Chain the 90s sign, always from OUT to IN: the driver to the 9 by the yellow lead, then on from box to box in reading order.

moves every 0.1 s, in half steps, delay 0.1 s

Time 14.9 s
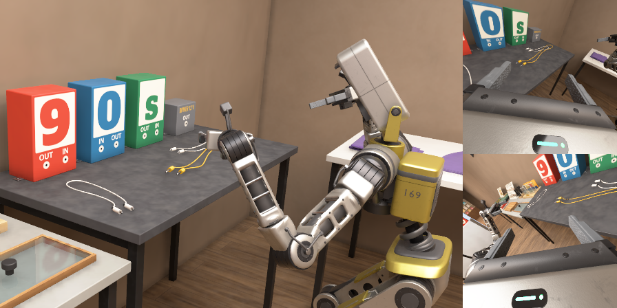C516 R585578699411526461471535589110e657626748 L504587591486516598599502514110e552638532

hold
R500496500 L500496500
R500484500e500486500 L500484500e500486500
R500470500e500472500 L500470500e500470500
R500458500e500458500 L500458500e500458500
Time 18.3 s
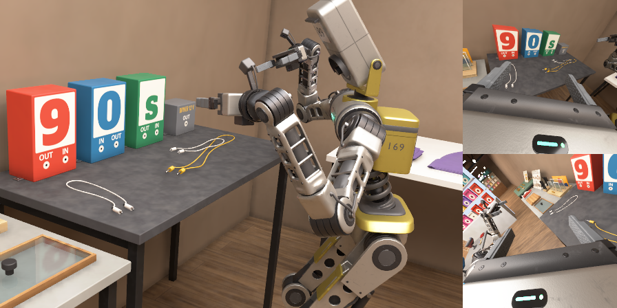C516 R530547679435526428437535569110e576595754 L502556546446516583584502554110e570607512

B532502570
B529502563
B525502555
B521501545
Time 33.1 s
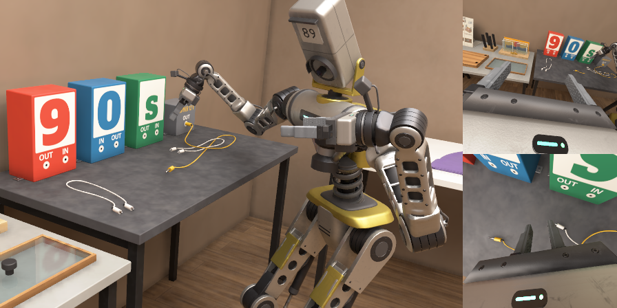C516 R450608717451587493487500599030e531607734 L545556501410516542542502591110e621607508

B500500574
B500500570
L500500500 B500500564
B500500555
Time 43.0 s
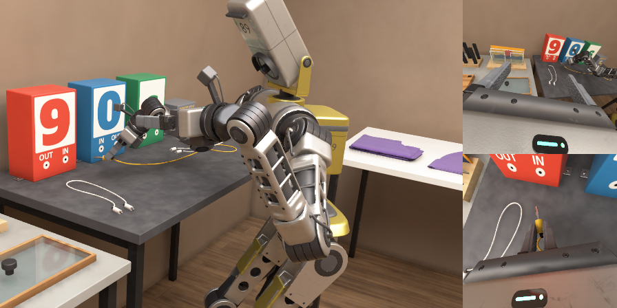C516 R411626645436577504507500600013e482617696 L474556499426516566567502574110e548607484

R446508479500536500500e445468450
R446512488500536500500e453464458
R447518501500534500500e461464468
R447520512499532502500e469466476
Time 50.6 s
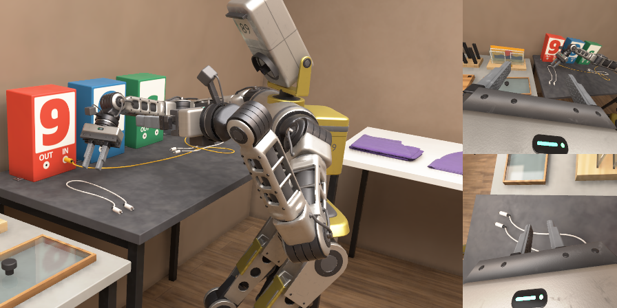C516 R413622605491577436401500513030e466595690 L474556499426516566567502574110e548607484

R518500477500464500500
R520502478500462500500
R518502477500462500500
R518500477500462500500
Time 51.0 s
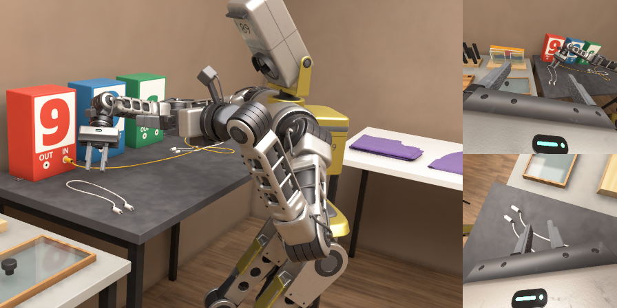C516 R417623600510576436401500485030e463594682 L474556499426516566567502574110e548607484

R518500479500464500500
R518502479500464500500
R518500479500462500500
R518500479502462501500
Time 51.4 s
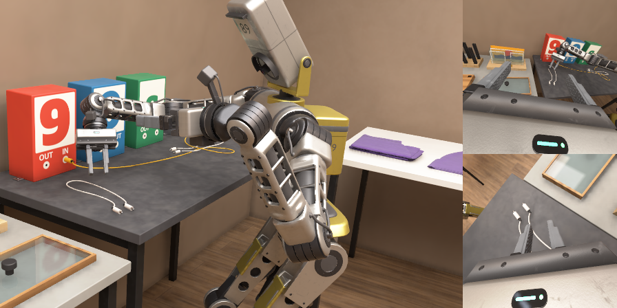C516 R420623595527576441409500458030e460593672 L474556499426516566567502574110e548607484

R517500481502464501500
R517502481500464500500
R520510478500464500500
R523518477500468500500
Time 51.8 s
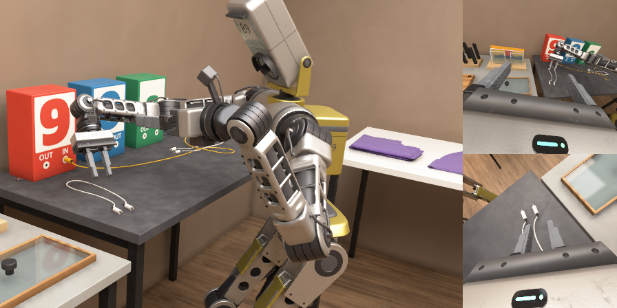C516 R424623591542576451424500435030e458589659 L474556499426516566567502574110e548607484

R519524480500480500500
R515528485500490500500
R510522491
R506510496
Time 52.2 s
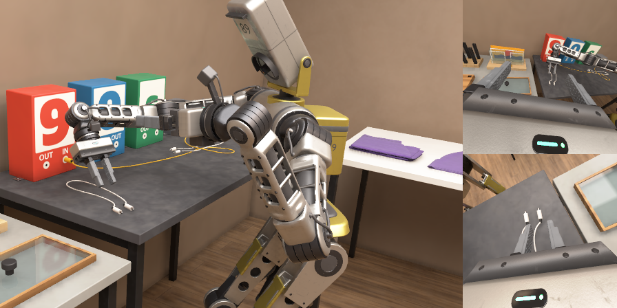C516 R428628587549576458434500425030e459591654 L474556499426516566567502574110e548607484

R503504499
hold
hold
hold
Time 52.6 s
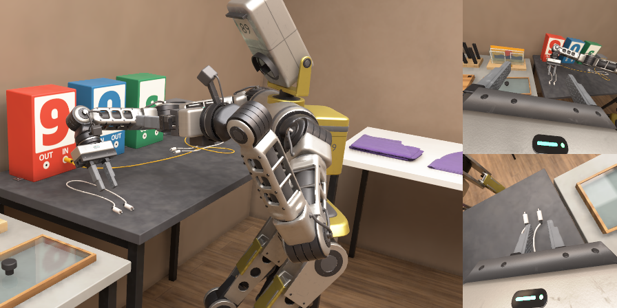C516 R429629587548576457434500425030e459591655 L474556499426516566567502574110e548607484

R508510492
R517522486
R523530482
R526532481
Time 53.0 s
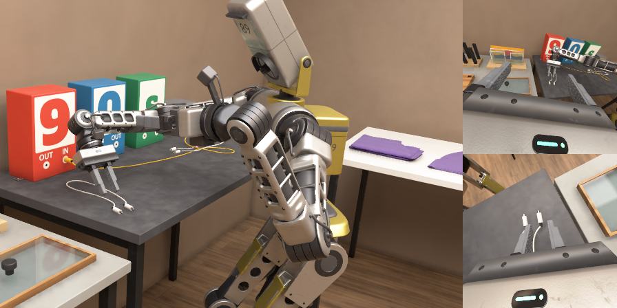C516 R432633584549576457434500425030e459594655 L474556499426516566567502574110e548607484

R520532483
R516532487500498500500
R511528490
R508522492
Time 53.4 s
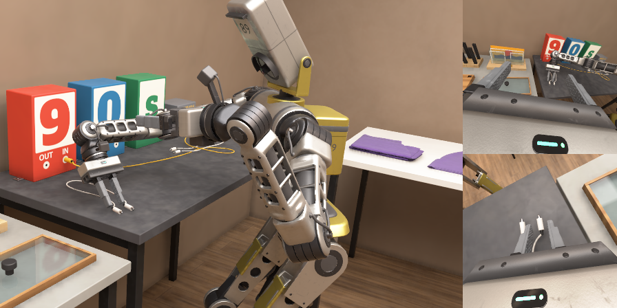C516 R436640581549576458434500424030e461598654 L474556499426516566567502574110e548607484

R503512497
hold
hold
R500500500500500500470
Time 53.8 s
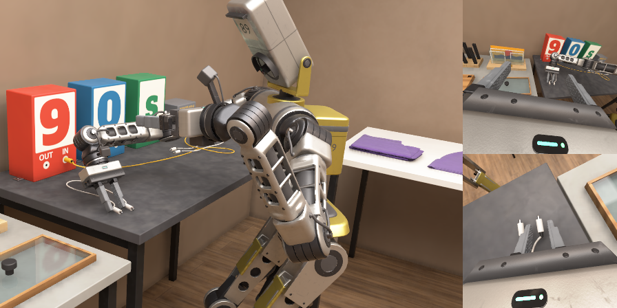C516 R436642581549576458434500424030e461599654 L474556499426516566567502574110e548607484

hold
hold
hold
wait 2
R500482500500508500500
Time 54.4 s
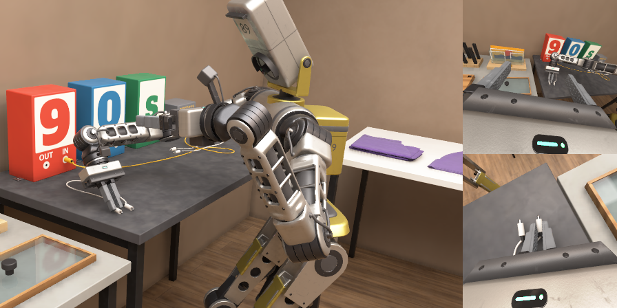C516 R436642581549576458434500424011e461599654 L474556499426516566567502574110e548607484

R498462499500516500500
R494446499500524500500
R491440501500532500500
R487450505500536500500
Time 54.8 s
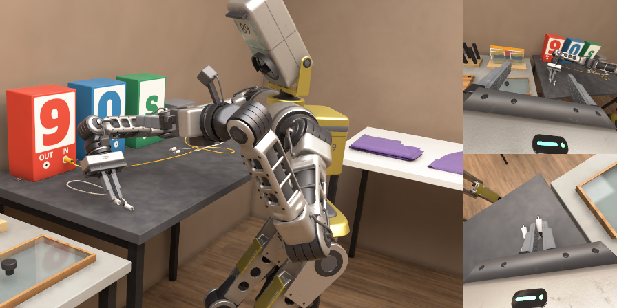C516 R435631581540577450422500437011e460597662 L474556499426516566567502574110e548607484

R483466510500536500500
R477482512498536499500
R476494516500538500500
R475500518500538500500
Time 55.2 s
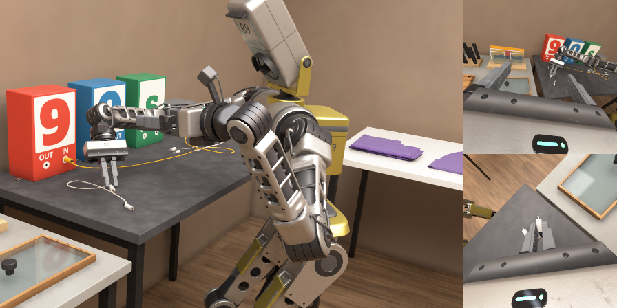C516 R430626583525577441408500461011e461597671 L474556499426516566567502574110e548607484

R473500517500536500500
R473500517500536500500
R472500519500536500500
R474500519500538500500
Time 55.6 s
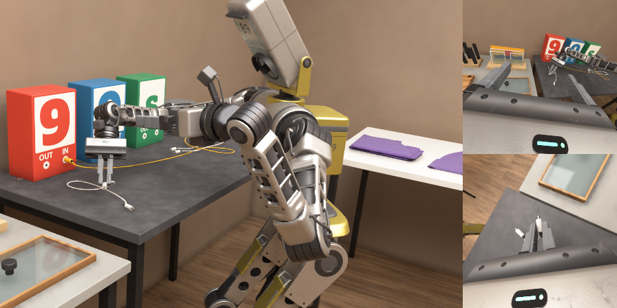C516 R425626587508577436401500488011e463597679 L474556499426516566567502574110e548607484

R474500519500538500500
R474500519500536500500
R473500521500536500500
R473500521500536500500
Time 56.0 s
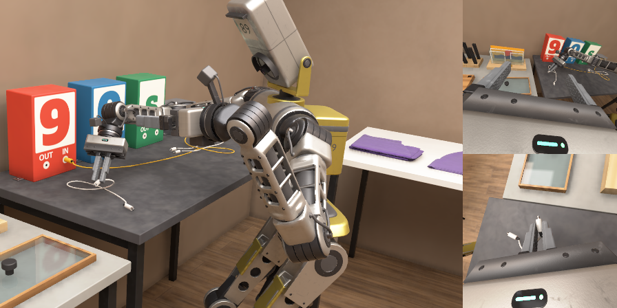C516 R419626591490577436401500516011e465597685 L474556499426516566567502574110e548607484

R473500521500538500500
R473500521500538500500
R473498521500536500500
R473498523500536500500
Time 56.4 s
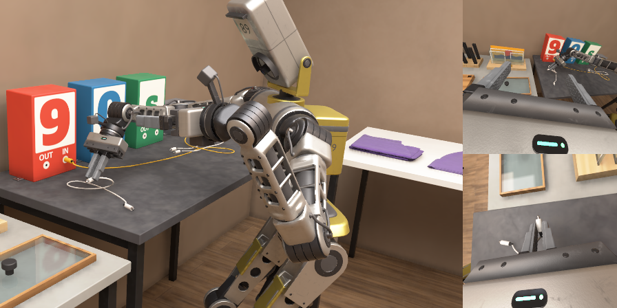C516 R413626596473576442410500543011e466596688 L474556499426516566567502574110e548607484

R473500523500538500500
R475500524500538500500
R475500524500538500500
R475500524500538500500
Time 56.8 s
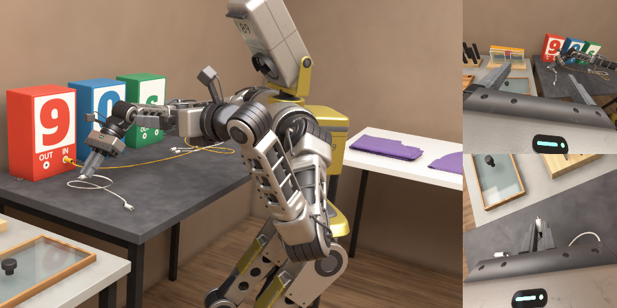C516 R407626601457576452425500566011e467596689 L474556499426516566567502574110e548607484

R477500523500536500500
R476500525502536501500
R476500525502538501500
R476498525500538500500
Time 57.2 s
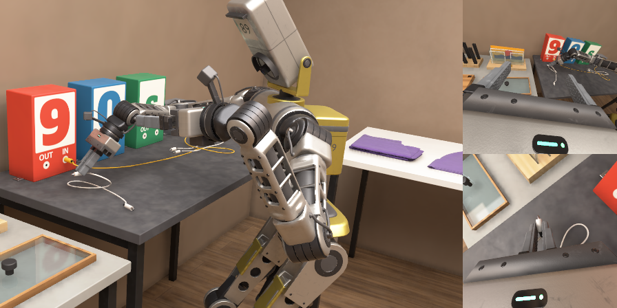C516 R402626607445576466447500585011e466597688 L474556499426516566567502574110e548607484

R476498525500536500500
R476500525500536500500
R476500525500538500500
R478500525500538500500
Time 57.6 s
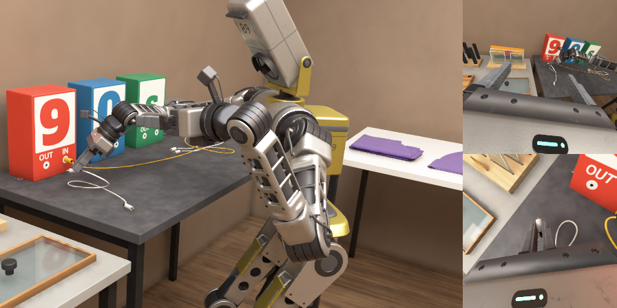C516 R397626612438577482472500596011e465597684 L474556499426516566567502574110e548607484

R478498525500536500500
R478500525500536500500
R478500525500538500500
R478500525500538500500
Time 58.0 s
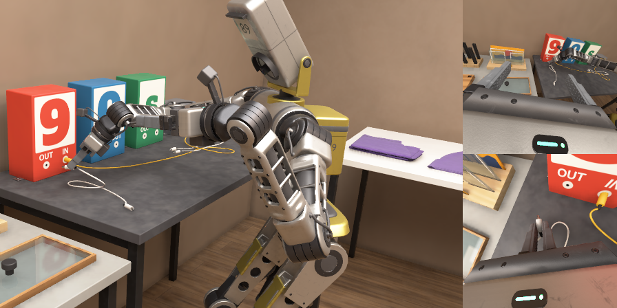C516 R392626618436577500500500600011e463597679 L474556499426516566567502574110e548607484

R477502527500536500500
R472508529500536500500
R465512531502536501500
R461518531502536501500e491486466
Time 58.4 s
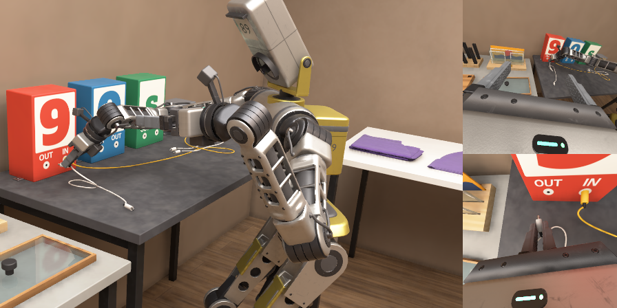C516 R386627624438577518527500596011e461596673 L474556499426516566567502574110e548607484

R459522530500532500500e488476467
R465520526500524500500e490480472
R473514517500516500500e496486479
R485508509500508500500e497488488
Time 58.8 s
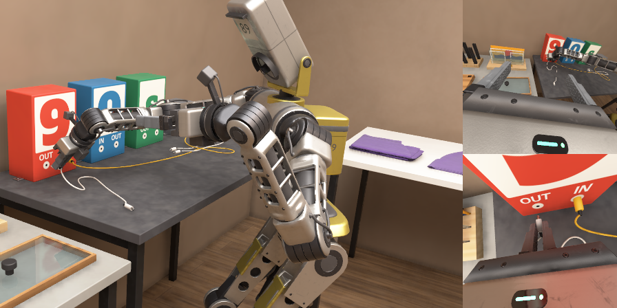C516 R378631630443577529545500589011e459592666 L473556499426516566567502574110e548607484

R492504503e497488497
hold
R499500502
R500498500500500500500
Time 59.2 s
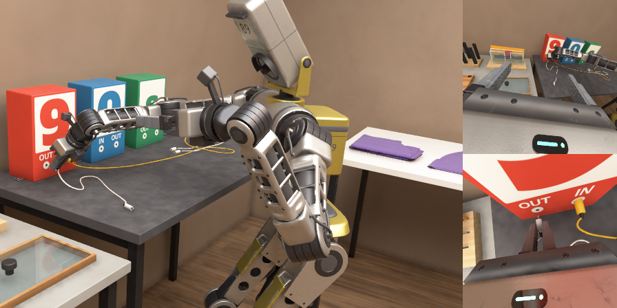C516 R377632630443577530546500589011e459590666 L474556499426516566567502574110e548607484

hold
R500500500
R493500506
R486500512499502502500
R483498510
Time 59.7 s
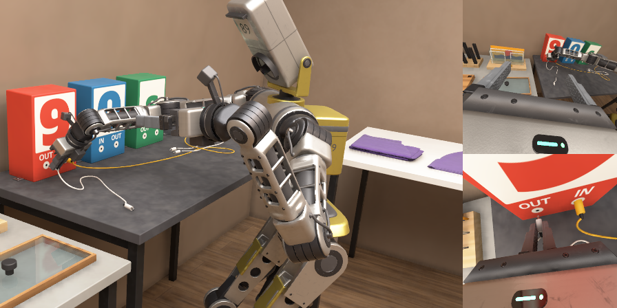C516 R376632631443576530547500588011e459590666 L474556499426516566567502574110e548607484

R483498510
R483498508
R483498510
R480496511
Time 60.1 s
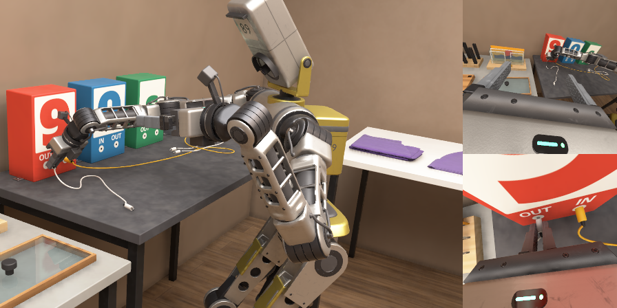C516 R374632632444577530547500588011e458590664 L474556499426516566567502574110e548607484

R479494513
R482494512
hold
hold
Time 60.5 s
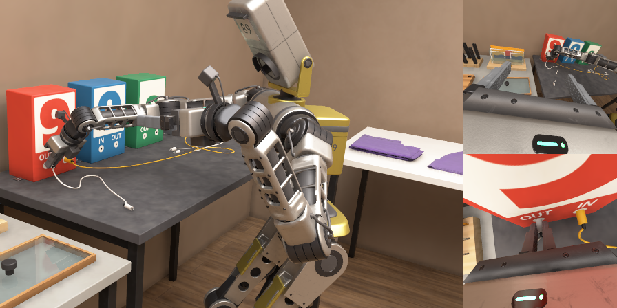C516 R373632633445578530547500588011e458589663 L474556499426516566567502574110e548607484

R493498506
R502500501
R504500500
hold
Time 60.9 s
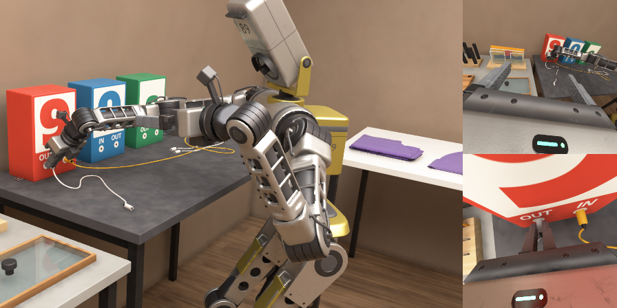C516 R373632633443576530547501588011e458590664 L473556499426516566567502574110e548607484

hold
R502500501501500498519
hold
hold
hold
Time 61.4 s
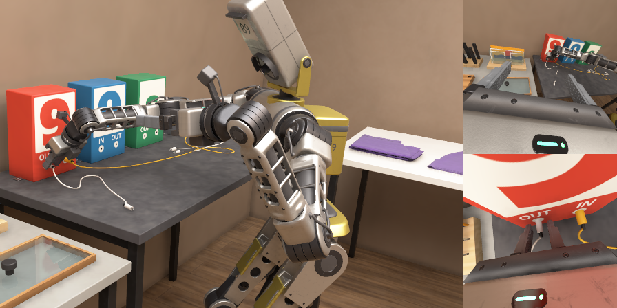C516 R373632633443576530547500588030e458590664 L474556499426516566567502574110e548607484

R503498497
R515484491
R528470486
R540458478500494500500
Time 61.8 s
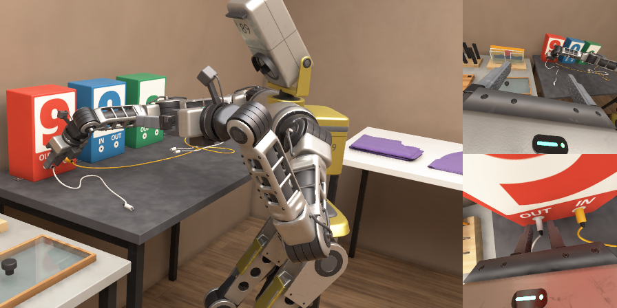C516 R375629632443576530547500588030e458589666 L473556499426516566567502574110e548607484

R547456472500484500500
R540470473500474500500
R527488479500468500500
R519498482500464500500
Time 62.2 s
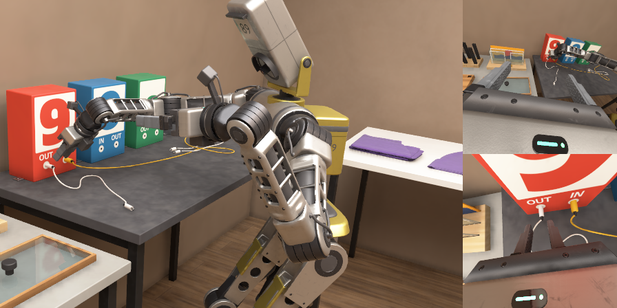C516 R384622626439576522534500594030e459588674 L474556499426516566567502574110e548607484

R516500483500462500500
R518502484501462498500
R519502482501462498500
R519500482500462500500
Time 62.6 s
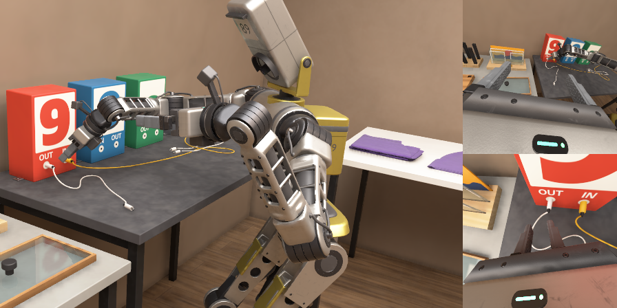C516 R388622622436576504506500600030e462588682 L474556499426516566567502574110e548607484

R519500482498462499500
R519500482498462499500
R519500482500464500500
R520502483500464500500
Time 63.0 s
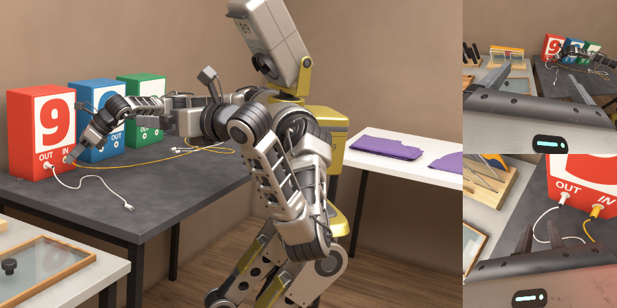C516 R392622618437576485478500597030e464589688 L474556499426516566567502574110e548607484

R520502483500462500500
R522500483500462500500
R522500483500462500500
R522500483500462500500
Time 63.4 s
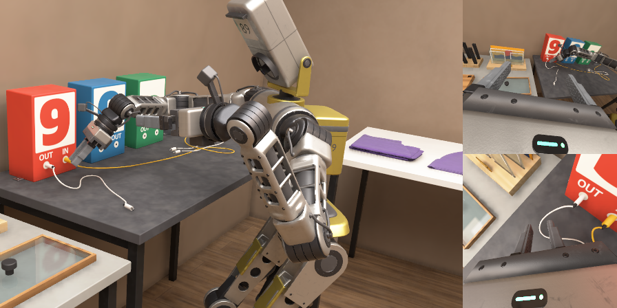C516 R397622615444576469451500587030e466589693 L474556499426516566567502574110e548607484

R522500483500464500500
R522500483500464500500
R522502483500462500500
R524502484500462500500
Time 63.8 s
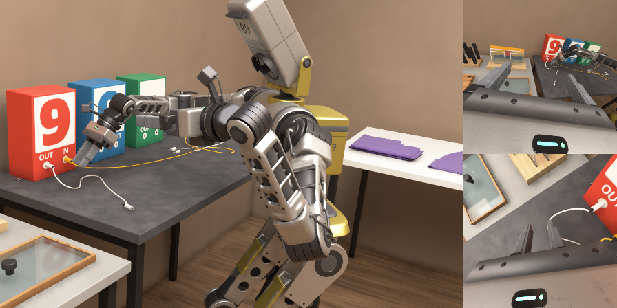C516 R402622611454576454429500570030e468589695 L474556499426516566567502574110e548607484

R523500486500462500500
R523500486500462500500
R523500486500462500500
R524500484500462500500
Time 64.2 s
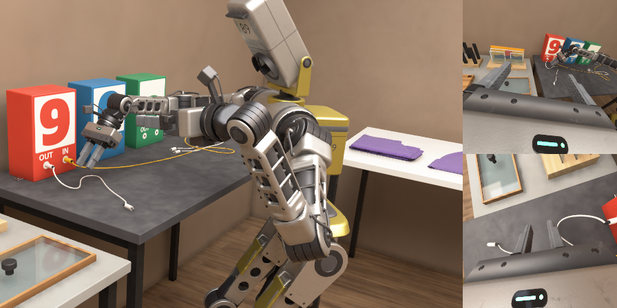C516 R407622608469576443412500547030e468590695 L474556499426516566567502574110e548607484

R526500485501462498500
R526502485501462498500
R525502487500462500500
R524502489500464500500
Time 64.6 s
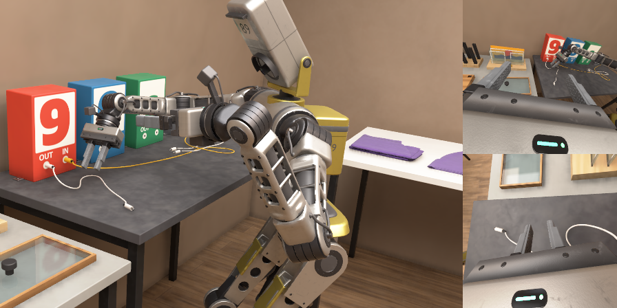C516 R412622604487577437402500521030e466591692 L474556499426516566567502574110e548607484

R524500489500464500500
R525500487500462500500
R524500489500462500500
R526500490500462500500
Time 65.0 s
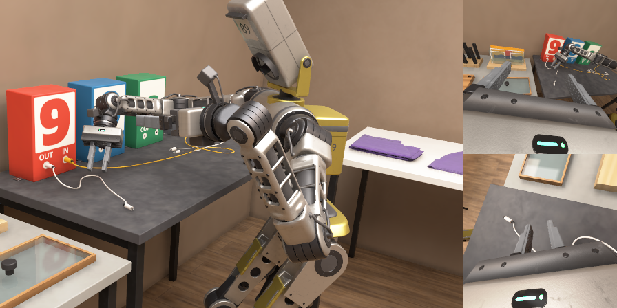C516 R418623602505577436400500493030e464592688 L474556499426516566567502574110e548607484

R526500490500462500500
R525500491500464500500
R524502491500464500500
R524500491500462500500
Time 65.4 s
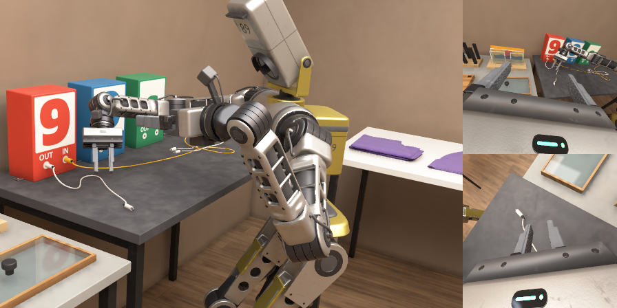C516 R423623600522576440406500465030e462592681 L474556499426516566567502574110e548607484

R524500491500462500500
R525500491500462500500
R525504491500464500500
R526510490500466500500
